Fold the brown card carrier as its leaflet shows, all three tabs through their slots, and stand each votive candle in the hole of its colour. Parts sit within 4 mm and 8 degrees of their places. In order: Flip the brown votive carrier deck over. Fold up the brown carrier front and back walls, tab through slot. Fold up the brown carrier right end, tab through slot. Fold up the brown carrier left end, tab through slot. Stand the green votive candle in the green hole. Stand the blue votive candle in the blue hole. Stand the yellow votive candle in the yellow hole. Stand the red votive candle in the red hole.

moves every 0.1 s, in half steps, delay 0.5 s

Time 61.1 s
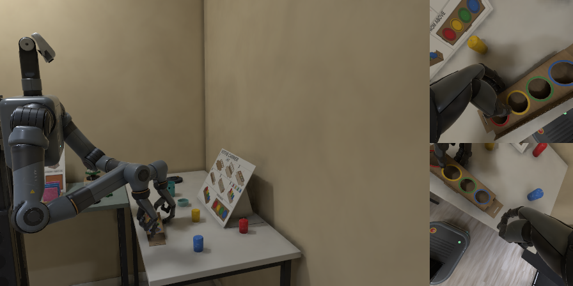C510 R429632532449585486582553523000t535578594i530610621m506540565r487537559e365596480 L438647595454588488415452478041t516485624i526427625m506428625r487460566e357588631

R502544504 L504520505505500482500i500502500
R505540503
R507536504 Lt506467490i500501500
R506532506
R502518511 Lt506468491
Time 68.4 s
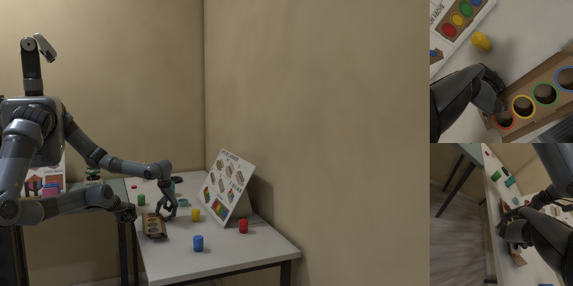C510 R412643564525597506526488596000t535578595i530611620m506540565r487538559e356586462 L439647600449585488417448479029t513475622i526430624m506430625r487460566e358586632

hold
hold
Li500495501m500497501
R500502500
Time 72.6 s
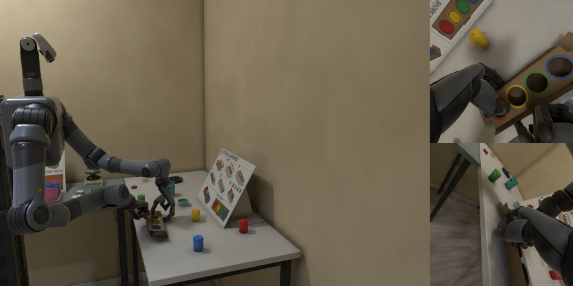C510 R422647580525597507523487596000t535578595i529607621m506540564r487537559e367593474 L435645599446583486419444481046t517478623i527416625m506415625r487459560e357587633

hold
R519500503i501509496 L482522495
R510500499i501509496 L488520497
R499500497 L492520497
R488500497i501509496 L497518501
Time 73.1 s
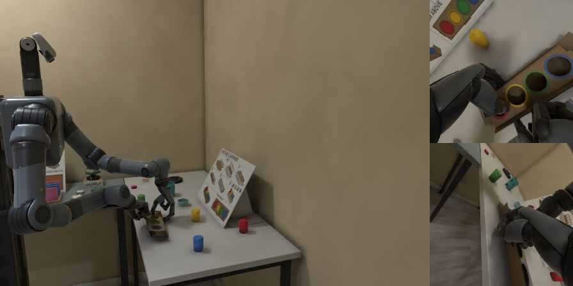C510 R422647580525597507522487597000t535578595i529607622m506540564r487537559e368593474 L435645599446583486419445481046t517478623i527416625m506415625r487459562e356587633

R481500497 L500516500
R481494497 L497512501t501496499r500500499
R486490496i500504498m500499499 Lt500494499i500502500m500504500r500500498
R500492500i500496502m500499498 L491510499t500497499
R514498504i499493503 L491510499t500499500
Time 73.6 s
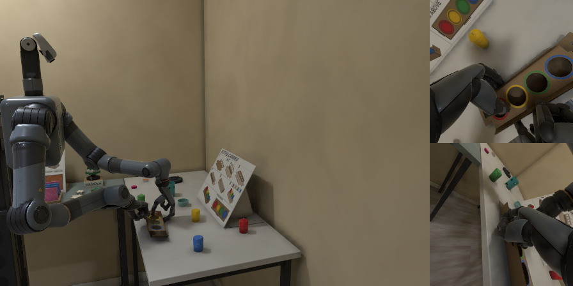C510 R421648579525597506524488596000t535578595i530611620m506541566r487538559e365593474 L436646599446583486419444481045t517481624i527420624m506419624r487459562e358587632

R523502505i499492504m500499499 L488510500
R526502505i500496502 L487510499t500501500m500502500r500500502
R528500504i500498501 L485512497i500500501
R534502503 L482512498i500501500r500501503
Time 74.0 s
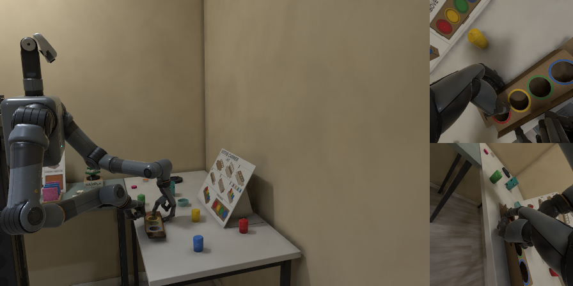C510 R418646578525597506525487596000t535578595i530618617m506541566r487537559e363593473 L436646599445582486420443481037t517478623i526425624m506424624r487459560e358587632

R537502505i500502499 L481514497t500501501
R540502504 L481518497r500501502
Ri500505498 Lr500500502
R532500499 Lt501497500i499508500m500510499r500500501
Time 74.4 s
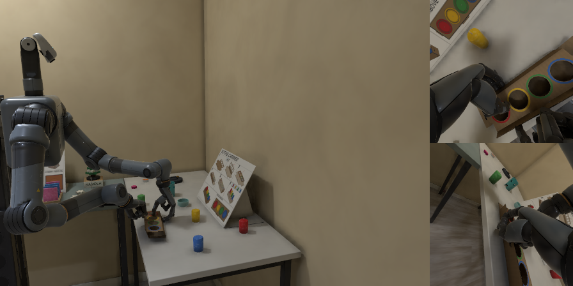C510 R420646580524597507523487596000t535578595i529608621m506540565r487537559e366593474 L436646599445582486420443481039t517478623i526423625m506421624r487459561e358587632

Ri501506498 Lt501495499i499509500m500512499r500499498
Ri501507498 Lr500500497
Ri501508497 Lr500500497
Ri501509497 Lr500499498
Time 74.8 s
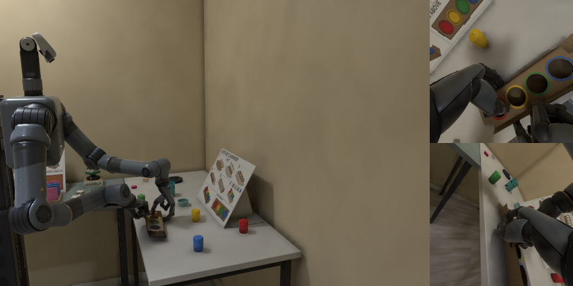C510 R422646581524597508521487597000t535578595i529605622m506540565r487537559e370593474 L435645599446583486419444481046t517479623i527417625m506416625r487460563e357587633

Lr500499499
R529502499i501510496
Ri501511496 L483524496r500500501
R531504501i501512495 L485526497500500504500
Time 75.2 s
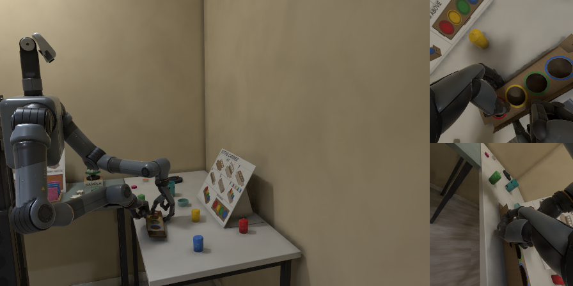C510 R422646581524597508520487597000t535578595i529605622m506540565r487538559e370593474 L435645599446583487419445481046t517479623i527417625m506416625r487459562e357587633

L485528497
Ri501512495 L485528497
Ri501513495 L485530497498500506500
Ri501513494
Ri501514494
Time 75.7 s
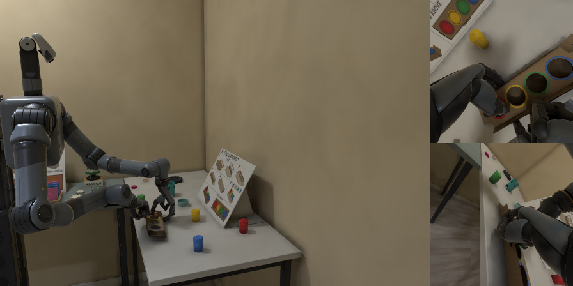C510 R422647580524597508520487597000t535578595i529607622m506540565r487537559e370593474 L435645599447584487419445481046t516480623i527418625m506417625r487459561e357587633

hold
hold
R514498500i502514493 L487524499500502504500t501493499m500509499r500501501
R499500497 L491522499501502503500t501497500i500504500m500507500r500501503
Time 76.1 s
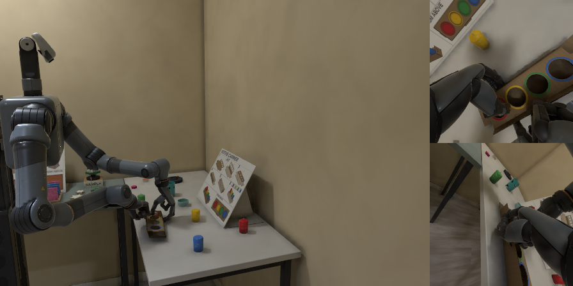C510 R422647580524597508520487597000t535578595i529607622m506540565r487537559e370593474 L436646599448584487418446480046t516481623i527420625m506418625r487458561e356587633

R486498496i501513493 L496518500502502501500t500501500i500502500m500503500r500501504
R474494495 L497512501501500498500t500501500r500500504
R478486498i501509495 Lt501500500i500498500m500499500r500500503
R489482498i500504498 Li500497500
R504486500i499494504 Li500496500m500498500
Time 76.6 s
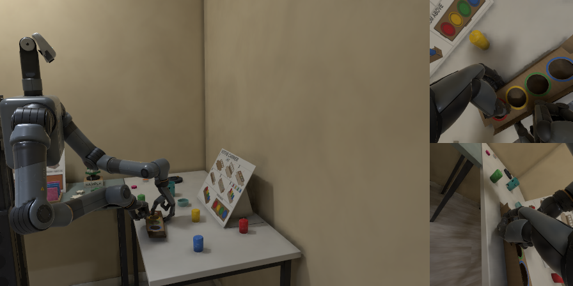C510 R422648579524597506522488597000t535578595i530612620m506540565r487537559e368593474 L436646599449585488417447481045t516483623i526423625m506421625r487459562e356588633

R515498503i499490505 Li500496501
R518502505i499490505 L493508500
R517502504i499491504 Li500495501m500498501
R518506502i499492504 L493510500
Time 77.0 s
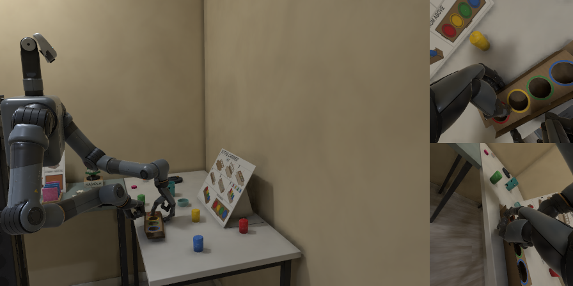C510 R418645579525597506525487596000t535578595i531624613m506540565r487537559e363593473 L436647599450586488416449481045t517485623i526424624m506423624r487460567e356588633

R519508500i499491504 L493512500
R517506504
R514500504i500499500 Li500496501
R508500503i500502499
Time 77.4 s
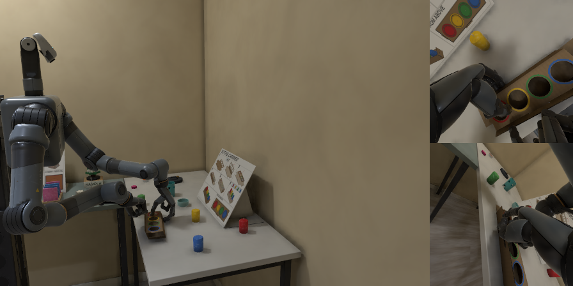C510 R420644580525597507525486596000t535578595i530616618m506540565r487537559e365593474 L436646599450586488416449481046t517485624i526423625m506421624r487460567e355588633

R504500500 Li500495501
hold
hold
hold
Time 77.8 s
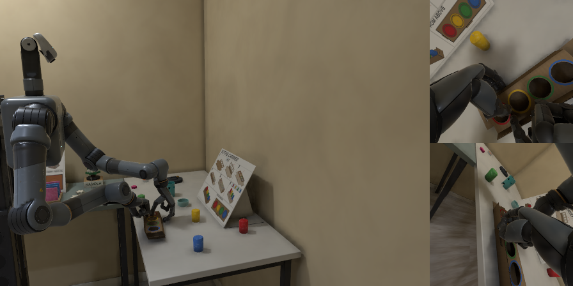C510 R424644580525597506526487596000t535578595i529608621m506540565r487537559e368594475 L436646599451586488416449480046t517485624i526423625m506422625r487460567e355588633

hold
hold
R502500501 Li501494500
hold
Lm500500499
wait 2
R489488498
R475478494 Lm500500501
R460482489
R453498489
R467518493 L488512500502500494500
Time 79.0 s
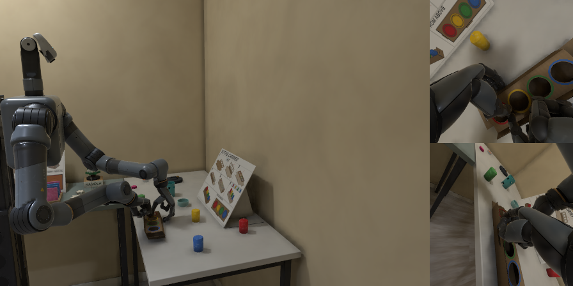C510 R424644580525597506526487596000t535578595i529610620m506540565r487537559e368594475 L436646599451586488416449480046t517485624i526422624m506422624r487460567e355588633

R487530499 L485512497504500483500e466512516
R504524500 L487512499i500494501
R514510504 L491512499501500498500
R521502504
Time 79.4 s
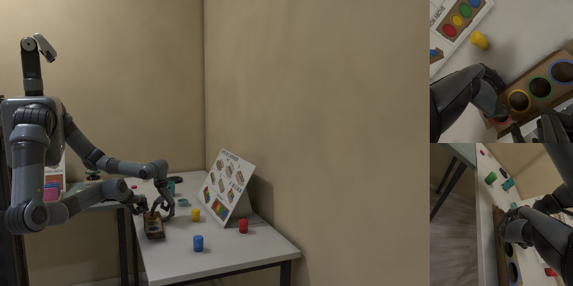C510 R418641578525597506526487596000t535578595i529610620m506540565r487537559e362593472 L436646599451586488416449481046t517485624i526422624m506422625r487460567e355588633

R521500504 L491512499i500497501
R518502505 L488512500t500499500
R520500506 L487514499i500498501
R523500505 L487514499i500499500
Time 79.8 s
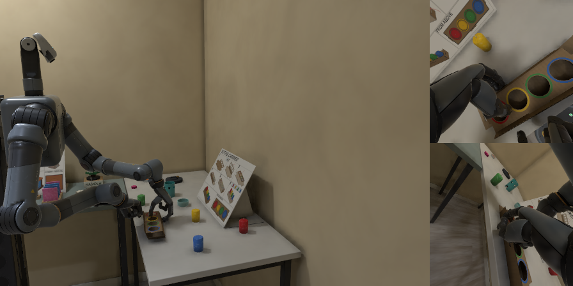C510 R415646578525597506526487596000t535578595i529610620m506540565r487537559e361593473 L435646599458590490412457480048t517485623i527420625m506422625r487460567e350590636

R528500504 L485516497t500496500i500501499m500504499r500500499
Lt500494500i500504499m500507499r500500498
Ri500504499 Lr500500497
Li499507500r500500497
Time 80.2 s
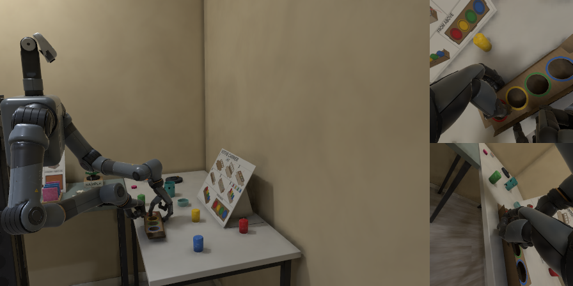C510 R419646579525597506525487596000t535578595i529608621m506540565r487537559e365593473 L434646599459591490412458479049t517484623i527419625m506419625r487460567e350590636

R516498501i501506498
Ri501507498
Ri501507497
hold
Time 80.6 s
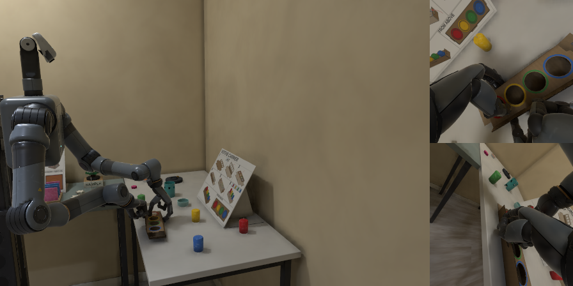C510 R420646580524597507523487597000t535578595i529606622m506540565r487538559e367593473 L434646598459591490412458479051t517483623i527415625m506415625r487460565e349590636

R519498503
R524496503i501508497 L485516497498500506500r500499499
R526496505 L483516496
R527496503i501509497 L482518495498500506500
Ri501510496
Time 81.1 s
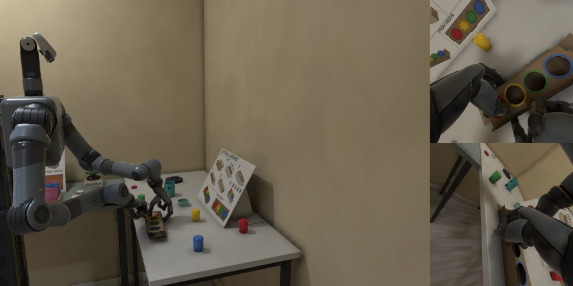C510 R421646579524597507522488597000t535578595i529607622m506540565r487537559e368593473 L434646598459591490412458479051t517482624i527415625m506415625r487460563e349590636

R524498503
R524498503
Ri501511495
Ri501512495
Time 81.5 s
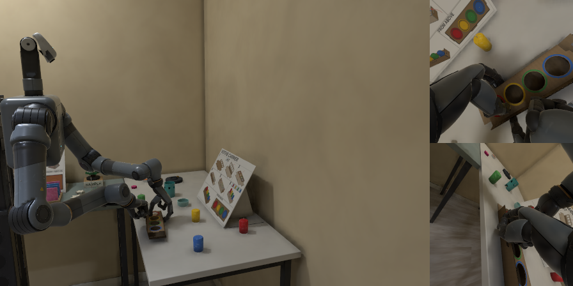C510 R421646580524597507522487597000t535578595i529607622m506540565r487538559e369593473 L434646599459590490412457479050t516480623i527414625m506413625r487459562e349590636

Ri501513495
Ri501513494
Ri501513494
hold
Ri501513494
Ri501514494
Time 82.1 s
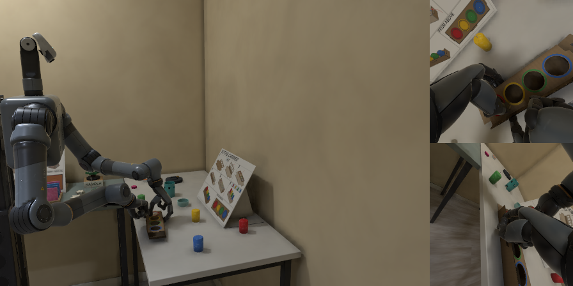C510 R422646580524597507521487597000t535578595i529607622m506540565r487538559e370592473 L434646598459590490412457479050t516479623i527413625m506413625r487459562e349590636

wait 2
Ri502514493 L483520496
L486520496
hold
L488520497r500501501
hold
L488518497
hold
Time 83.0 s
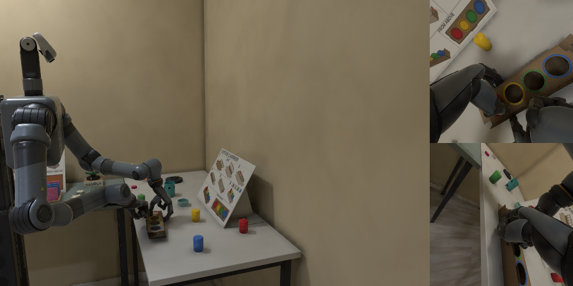C510 R422646580524597507521488597000t535578595i529609621m506540565r487537559e370592473 L434646599459590490412457479050t516479623i527413625m506413625r487459562e350590636

hold
hold
hold
Ri501512495
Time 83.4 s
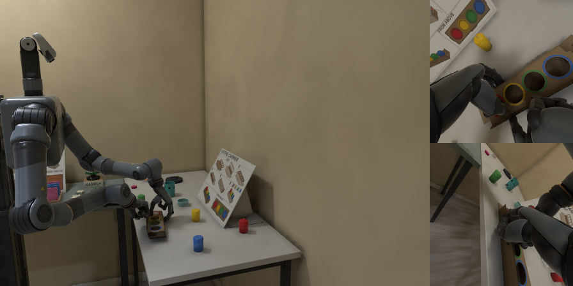C510 R422646580524597507522488597000t535578595i530610620m506540565r487537559e370593473 L434646599458590490412457479050t515480623i527414625m506413625r487460563e350590636

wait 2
Ri501511494
Ri501510495
Ri501511494
Ri501512494
